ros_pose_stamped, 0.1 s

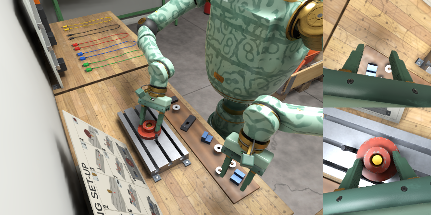R 483 27 73, 40 24 -88, 52 -85 1, 59. L 393 368 127, 29 10 -95, 33 -94 0, 51. Base. Camera 694 545 688, -33 -65 -69, -88 48 -3
right_pose: {position: {x: 0.4832, y: 0.0274, z: 0.0728}, orientation: {x: -0.934, y: -0.264, z: -0.232, w: 0.063}}
right_gripper: {position: 0.0593}
left_pose: {position: {x: 0.3933, y: 0.3678, z: 0.1265}, orientation: {x: -0.974, y: -0.167, z: -0.154, w: 0.025}}
left_gripper: {position: 0.0507}
base: {forward: 0.0000, left: 0.0000, turn_left: 0.000}

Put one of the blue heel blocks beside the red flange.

right_pose: {position: {x: 0.4837, y: 0.0265, z: 0.0864}, orientation: {x: -0.934, y: -0.264, z: -0.232, w: 0.062}}
left_pose: {position: {x: 0.3934, y: 0.3677, z: 0.1267}, orientation: {x: -0.974, y: -0.166, z: -0.155, w: 0.025}}
base: {forward: 0.0000, left: -0.0001, turn_left: 0.000}
